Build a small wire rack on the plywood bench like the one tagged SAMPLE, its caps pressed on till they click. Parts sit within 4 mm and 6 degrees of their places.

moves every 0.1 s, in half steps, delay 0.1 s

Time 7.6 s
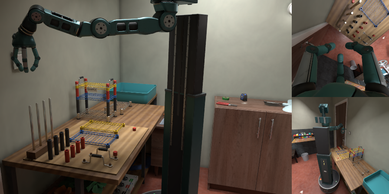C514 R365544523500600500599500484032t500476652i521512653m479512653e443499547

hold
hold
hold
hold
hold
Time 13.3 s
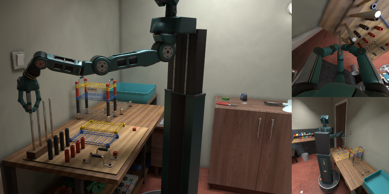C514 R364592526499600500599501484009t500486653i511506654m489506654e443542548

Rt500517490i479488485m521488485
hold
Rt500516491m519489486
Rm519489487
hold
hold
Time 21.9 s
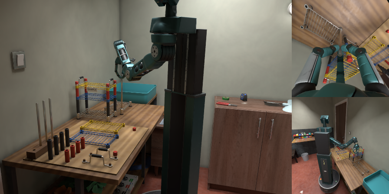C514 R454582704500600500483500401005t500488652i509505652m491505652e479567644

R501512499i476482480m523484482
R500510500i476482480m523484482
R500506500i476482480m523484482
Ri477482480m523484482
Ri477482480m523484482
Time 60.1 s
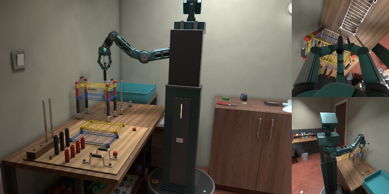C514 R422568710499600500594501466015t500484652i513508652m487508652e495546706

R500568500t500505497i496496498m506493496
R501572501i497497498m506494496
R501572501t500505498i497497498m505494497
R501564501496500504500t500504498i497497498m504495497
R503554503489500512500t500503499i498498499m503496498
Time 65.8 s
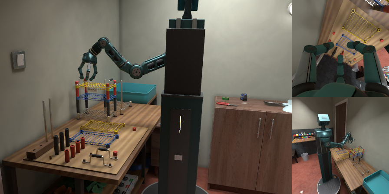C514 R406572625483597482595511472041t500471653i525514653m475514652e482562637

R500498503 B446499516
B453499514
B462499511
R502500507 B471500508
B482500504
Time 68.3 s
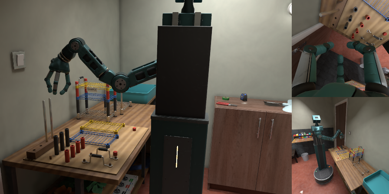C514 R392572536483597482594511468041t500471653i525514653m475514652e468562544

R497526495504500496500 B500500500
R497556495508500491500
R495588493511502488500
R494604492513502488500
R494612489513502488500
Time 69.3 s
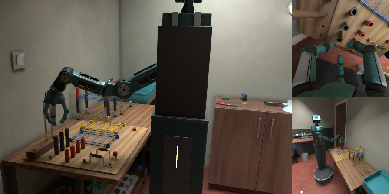C514 R390612533498600498595501467041t500471653i525514653m475514652e472567537

R498530496
R500510497500500500500
hold
hold
hold
hold
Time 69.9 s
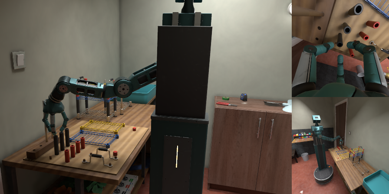C514 R389620532500600500594500467041t500471653i525514653m475514652e471566536

R499516501t500505500i495497500m504498500
R497532503
R499540501t500505500
R499536501t500505500i495497500m504498500
R500524500t500505500i495497500m504498500
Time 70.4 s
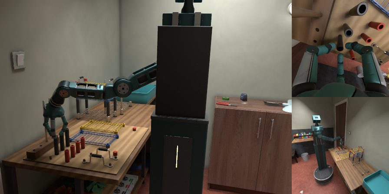C514 R389627532500600500594500467031t500477653i520512653m479512652e471566536

R500510500t500505500i495497500
R500502500t500505500i495497500m504498500
Rt500505500i495497500m504498500
Rt500505500i495497500m504498500
Rt500501500i498499499m501500500
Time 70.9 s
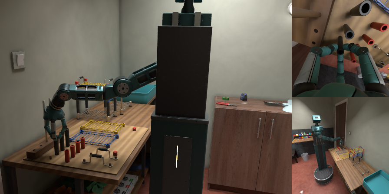C514 R389629532500600500594500467017t500484653i513508654m484509653e471565537

Rt500504497i493496496m506497497
Rt500508495i488493493m511494494
R500496500t500511494i486492491m514492492
R500476500i487492492
R500454500
R500438500t500509496
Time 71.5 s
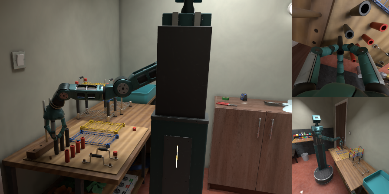C514 R389627532500600500594500467014t500486652i512507652m484509652e471566537

R501430501
R504414504
R506400511500502500500
R509394516500504500500
R511394521500504500500
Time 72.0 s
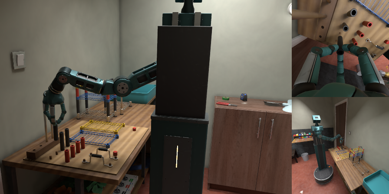C514 R390607533499600500594501466014t500486652i512507652m484509652e470564537

R513394525500506497500
R516396527500506497500
R517398529500506500500
R517398532500506500500
R518398534501508499500
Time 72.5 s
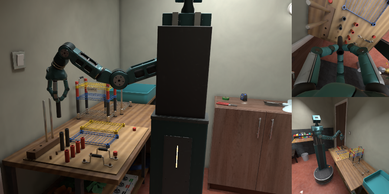C514 R393580540499600500592501462014t500486652i512507652m484509652e466556539

R518398534501508499500
R519402533500506500500
R517408532500506500500
R514428526
R511448518500504497500
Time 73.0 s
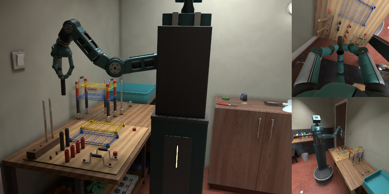C514 R398554548499600500590501456014t500486652i512507652m484509652e462542543

R505474510
hold
R500500500
Ri487494493m513491492
hold
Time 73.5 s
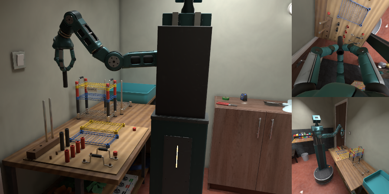C514 R399547551501600500589499454014t500486652i512507652m484509652e461536545

B505500498
B513500495
B522500491
B531500488
B540499485
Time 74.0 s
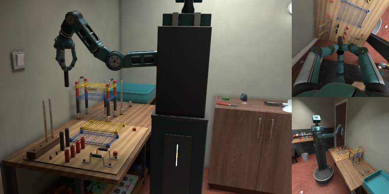C514 R400547556501600500588500453014t500485652i512507652m485509652e462536550

Ri487494493 B548499482
Ri487494493m513491493 B554499480
Ri487494493m513491493 B560499479
Ri487494493m513491493 B565499475
R502500504i487494493m513491492 B569498474
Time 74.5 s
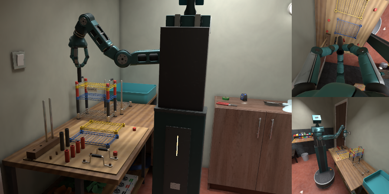C514 R408547591501600500585500448014t500485652i512507652m485509652e470536580

Ri487494493m513491492 B572498472
Ri487494493m513491492 B573498473
Ri487494493m513491493 B573498474
Ri487494493m513491493 B571498474
Ri487494493m513491493 B568498475
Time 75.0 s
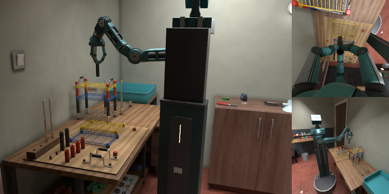C514 R425547641500600500579499439014t500485652i512507652m485509652e485536624

Ri487494493m513491492 B564499476
Ri487494493m513491492 B560499478
R500498494501500501500i487495493m513491492 B554499480
Ri487495493m513491493 B547499482
Ri487495493m513491493 B540499485
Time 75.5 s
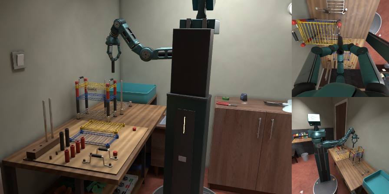C514 R444547682500600500574500433014t500485652i512507652m485509651e502536660

Rt499509496i487495493m513491493 B532499488
Rt499509496i487495493m513491492 B522500492
Rt499509496i487495493m513491492 B512500497
Rt499509496i487495493m513491492
Rt499509496i487495493m513491493
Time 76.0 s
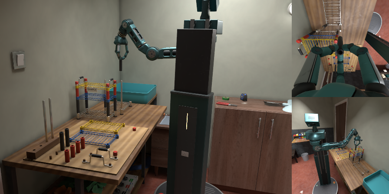C514 R453547701500600500571500430014t500485652i512507652m485509651e510536676

Rt499509496i487495493m513491493
R500500500t499509496i487495493m513491493
Rt499509496i487495494m513491493
Rt499509496i487495493m513491492
Rt499509496i487495493m513491492
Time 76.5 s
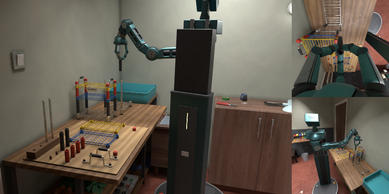C514 R453547700500600500571500430014t500486652i512507652m485509652e510536675

Rt499509496i487495493m513491492
Rt499509496i487495493m513491493
Rt499509496i487495493m513491493
Rt499509496i487495493m513491493
R501514501i487495493m513491492
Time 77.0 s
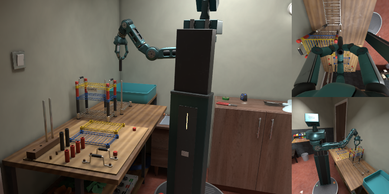C514 R453547700500600500571500430014t500486652i512507652m485509652e510536676

R501532499i487495493m513491492
R501550499i487495493m513491492
R501558499t499509496i487495494m513491493
R501554501t499509496i487495494m513491493
R501542501t499509496i487495494m513491493
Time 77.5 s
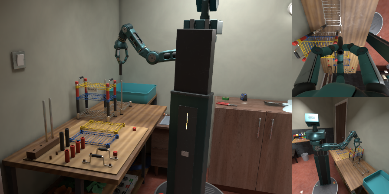C514 R453558700500600500571500430014t500486652i512507652m485509651e512547675

R500524500t499509496i487495493m513491492
Rt499509496i487495493m513491492
Rt499509496i487495493m513491493
Rt499509496i487495493m513491493
Rt499509496i487495493m513491493
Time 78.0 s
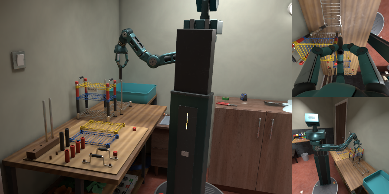C514 R453562700500600500571500430014t500486652i512507652m485509651e513549675

Rt499509495i487495493m513490492
Rt499509495i487495493m513490492
Ri487495493m513491492
Rt499509496i487495493m513491493
Rt499509496i487495493m513491493
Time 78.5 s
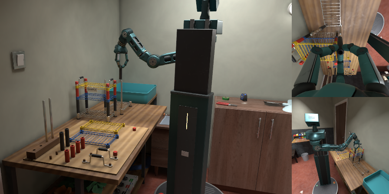C514 R453562700500600500571500430014t500486652i512507652m485509651e513549675

R501500501t499509496i487495493m513491493
R503502508t499509496i487495493m513490492
R505506515499500499500t499509496i487495493m513490492
R505508518500500497500t499509496i487495493m513490492
R505506515500500497500t499509496i487495494m513491493
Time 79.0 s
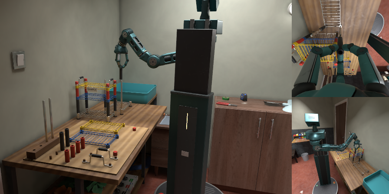C514 R454562701500600500571500430014t500485652i512507652m485509651e513549676

R503508508t499509496i487495494m513491493
R502510504t499509496i487495494m513491493
R500514500t499509496i487495493m514490492
R500516500t499509496i487495493m514490492
Rt499509496i487495493m513490492
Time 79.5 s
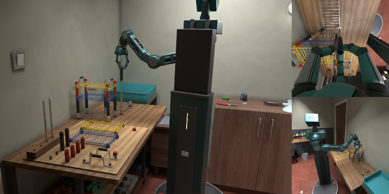C514 R454566704501600500571499430014t500486652i512507652m485509652e514551677

R500504500i487495493m513491492
Ri487495493m513490492
Ri487496493m513491492
R501502499t499508496i488496494m511492494
R501520499t499506497i491497496m510493495
R500542500t499505498i492498497m508493496
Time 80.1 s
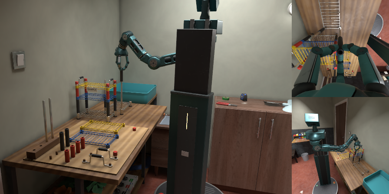C514 R454567704501600500571499430014t500485652i512507652m485509651e514552677

R500560500t499505498i493499497m507494496
R500568500t499504498i494499497m507494496
R501572499i494499497m506495497
R501572499t500503499i495500498m505495498
R503564500499500507500t500502499i496500498m503496498
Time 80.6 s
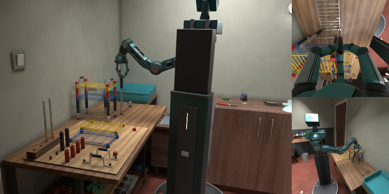C514 R454582704502600500571499430015t500485652i513507652m484509652e518562676

R504554501495500517500i496500499m503496498
R506544502493500529500i496500499m504496498
R509538502491500535500i496500499m505496497
R509536502489500536500i496500499m505496498
R509538502491500537500i496500499m505496497
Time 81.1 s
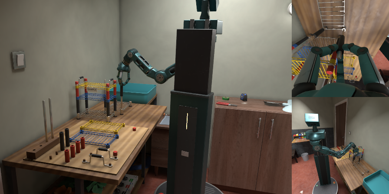C514 R455596704484599495571508430016t500484652i513508652m484509652e528578676

R507538501491500537500i496500499m504496498
R507540501490500539500i496500499m505496497
R506540502489500536500i497500499m505496497
R506544502491500535500i496500499m505495497
R504550501493500526500i496500499m505495497
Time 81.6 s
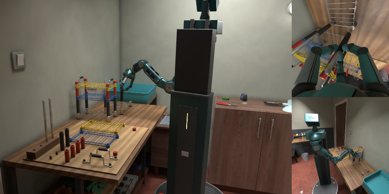C514 R456605704453587487565524428017t500484652i513507652m483510653e545594675

R503560500494500516500i495500499m506495497
R500560497i495499498m506495497
R500554500i494499498m506495497
R500534500i494499498m506495497
Ri494499498m507495497
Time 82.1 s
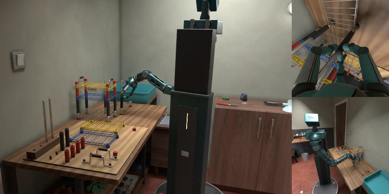C514 R456619704442580483562530427019t500484652i514508653m482510653e555601673

R501506499t500504498i494499498m507494496
Ri494499498m507494496
Rt500504499i495500499m506495497
R500504500t500502500i498500500m503498499
R503502500t500499500i501500500m499500500
R511488502i501501500
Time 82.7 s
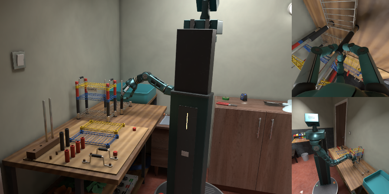C514 R456620704442580483562530427019t500483653i514508653m482510653e556601672

R524470506t500498500i502501500m499501500
R538450512t500498500i503502500m498501500
R548440516501502499500t500495500i505503500m496502500
R557434526501506490500t500495500i506503500
R565432541499510480500m499500500
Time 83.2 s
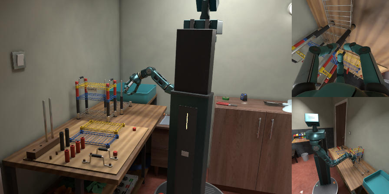C514 R465610707443580485561530427028t500478653i518510653m479512653e558602674

R570436557497514470500
R572446567496518465500
R572452572496522465500
R574456576497524468500
R574460579497526470500
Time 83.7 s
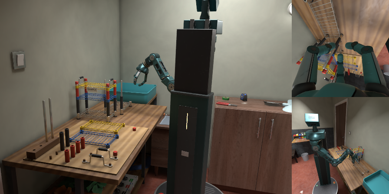C514 R486595725465593490553511416032t500476653i521512653m479512653e549592688

R573462581498526475500
R573464581499528477500
R574464582499528480500
R574464582499528483500
R574464582499528486500
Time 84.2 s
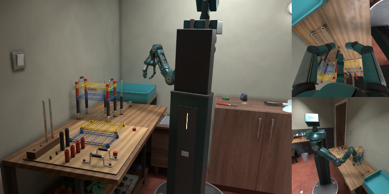C514 R503586744481598495534501406032t500476653i521512653m479512653e548583700

R576466580498530490500
R576466580497530492500
R574466582498530493500
R574466582498528496500
R576466580497528497500
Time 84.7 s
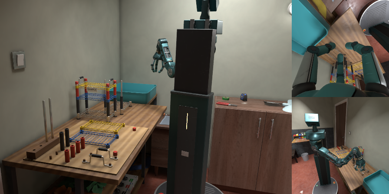C514 R523577766487599496507497400032t500476653i521512653m479512653e553572714

R576466580497528500500
R574466579496528502500
R573468578497528503500
R559472563497524503500
R542480546499516501500
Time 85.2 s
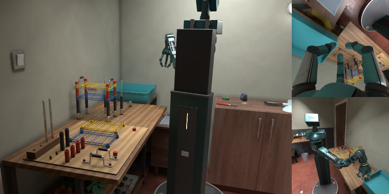C514 R542569787485599495482493402032t500476653i521512653m479512653e563559727

R523488526499510501500
hold
hold
hold
R500500500
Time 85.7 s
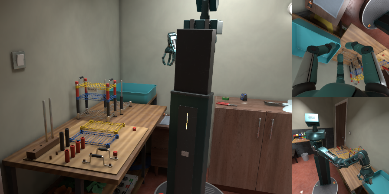C514 R546567791484599495476492403032t500476653i521512653m479512653e567553731

B498500504
B495500513
B490500525
R496498496 B485499537
R494498495 B480499548
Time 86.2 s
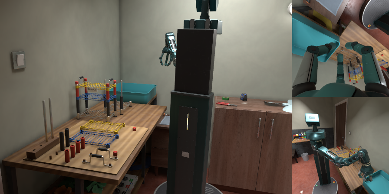C514 R538567788484599494481491402032t500476653i521512653m479512653e563553729

R494498495 B477499556
B474498563
R499500499 B471498571
B468498576
B467498579
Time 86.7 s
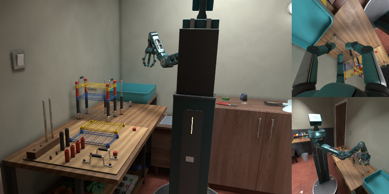C514 R499567761486599491504491400032t500476653i521512653m479512653e538553711

B466497582
B466497582
R501498499500498500500 B466497580
B468498576
B470498572
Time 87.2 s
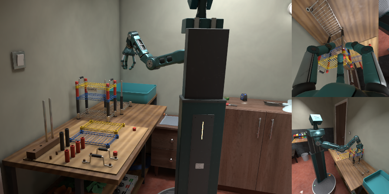C514 R460567714490599488533492406032t500476653i521512653m479512653e512553678

R503500503 B473498566
B475498560
B479499550
R503500503 B483499540
B487499531
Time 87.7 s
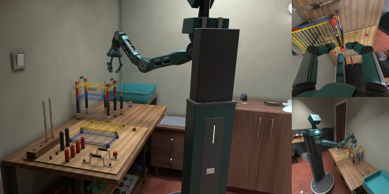C514 R440567671493599486554492416032t500476653i521512653m479512653e498553644

B492499520
R500502506500502500500 B497499509
R502502507 B501499506
B504499512
B508500522
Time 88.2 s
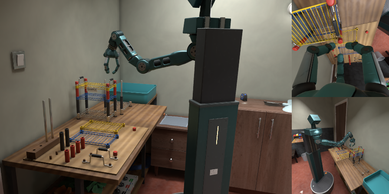C514 R438567664493599486557492418032t500476653i521512653m479512653e497553639

R497500497 B511500533
B513500542
R497500497 B515500549
B518500556
B521501564
